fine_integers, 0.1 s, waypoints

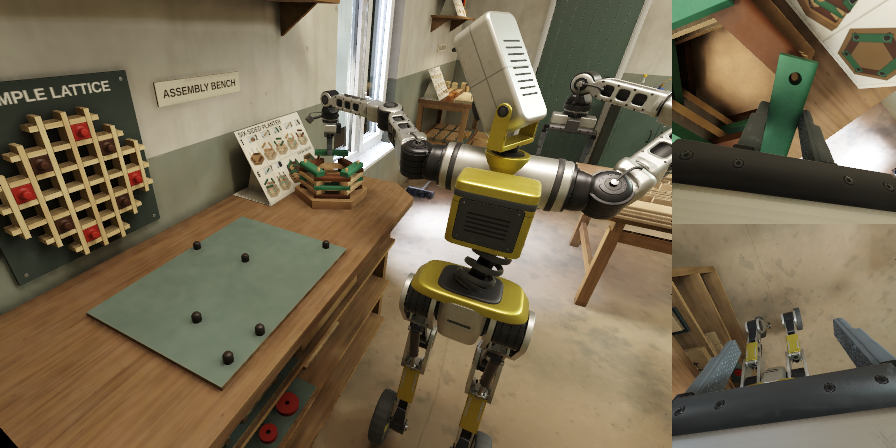R 378 -142 295, 0 0 -100, 0 -100 0, 110. L 369 671 162, 0 0 -100, 87 50 0, 35. Base. Camera -907 -16 632, 78 39 -49, 47 -88 3
37781,-14159,29522,31414,3,-3,11000,36869,67138,16191,15668,27169,-27,3497,0,0,0

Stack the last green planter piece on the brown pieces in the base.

37803,-14158,29496,31416,1,-2,11000,36852,67139,14611,15519,27264,46,2595,10,0,0
